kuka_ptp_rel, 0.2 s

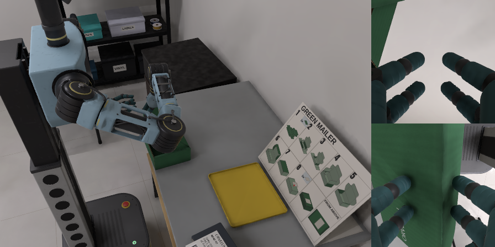R joints 63 24 -81 112 71 -97 -96, 337 -22 945, -10 -1 -100, -100 -2 10, 41, tips 18 -30 131, 19 27 130, -19 28 131, -19 -31 131. L joints -8 52 -84 108 -103 -89 43, 269 184 902, 99 -8 12, 10 98 -14, 17, tips 18 17 131, 19 -16 131, -19 -17 131, -19 17 131. Torso joints 769. Base. Camera 145 -1023 1815, 22 72 -66, 95 -31 -2

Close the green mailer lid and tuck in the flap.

R: PTP_REL {A1 -0.01, A2 -0.02, A3 -0.11, A4 0.23, A5 -0.30, A6 0.05, A7 0.21}
R: GRIP(41.6)
R: SET_thumb({thumb_x 0.0, thumb_y -1.2, thumb_z -1.1})
L: GRIP(17.5)
